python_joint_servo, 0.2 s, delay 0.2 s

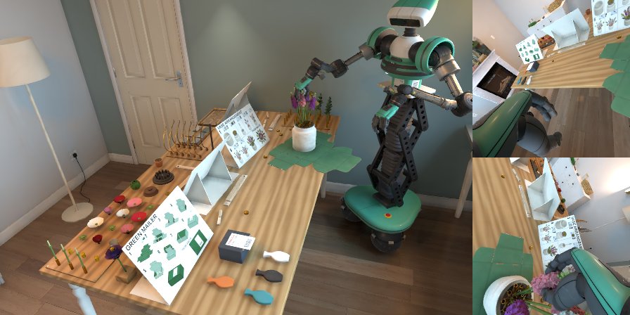R joints 55 20 -41 81 20 -97 31, 589 -173 372, -15 -20 -97, 99 -11 -13, 23, tips 15 29 124, 24 66 125, 6 67 125, -10 43 56, -22 42 51. L joints -5 48 6 126 39 -79 23, 419 319 325, 0 0 -100, -100 0 0, 28, tips 15 -25 124, 24 -68 126, 6 -69 125, -10 -40 66, -21 -39 60. Torso joints 448. Base. Camera 1609 1595 1152, -26 -83 -50, -93 35 -9
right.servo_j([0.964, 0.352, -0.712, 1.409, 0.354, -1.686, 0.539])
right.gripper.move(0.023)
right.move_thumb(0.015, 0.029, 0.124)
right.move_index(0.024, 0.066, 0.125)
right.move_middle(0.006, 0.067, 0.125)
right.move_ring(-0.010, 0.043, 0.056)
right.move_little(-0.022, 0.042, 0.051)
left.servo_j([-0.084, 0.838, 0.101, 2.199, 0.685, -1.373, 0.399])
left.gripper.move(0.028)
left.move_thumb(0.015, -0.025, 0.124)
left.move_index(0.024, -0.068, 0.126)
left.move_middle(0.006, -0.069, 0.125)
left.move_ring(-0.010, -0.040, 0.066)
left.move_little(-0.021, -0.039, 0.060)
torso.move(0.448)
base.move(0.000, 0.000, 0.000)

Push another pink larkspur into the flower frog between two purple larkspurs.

right.servo_j([0.941, 0.361, -0.713, 1.418, 0.349, -1.672, 0.544])
right.gripper.move(0.008)
right.move_thumb(0.017, 0.051, 0.117)
right.move_index(0.022, 0.055, 0.122)
right.move_middle(0.006, 0.056, 0.121)
right.move_ring(-0.010, 0.044, 0.056)
right.move_little(-0.021, 0.042, 0.051)
left.move_ring(-0.010, -0.041, 0.066)
